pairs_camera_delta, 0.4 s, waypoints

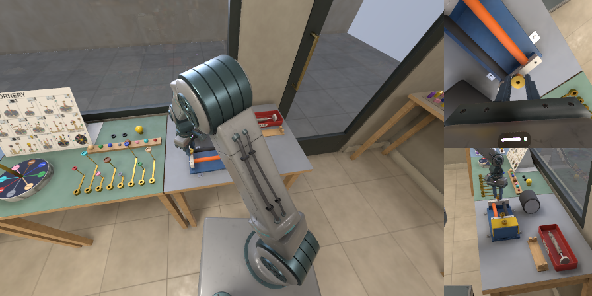R -145 12 758, 0 62 78, -45 70 -55, 26. Base. Camera 696, 0 -62 -78

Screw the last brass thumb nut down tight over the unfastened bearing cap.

position x=+0 y=+0 z=+0 rotation rx=+0.0 ry=-7.3 rz=-9.2 grip=+11 | base forward=+0 left=+0 turn_left=+0.0
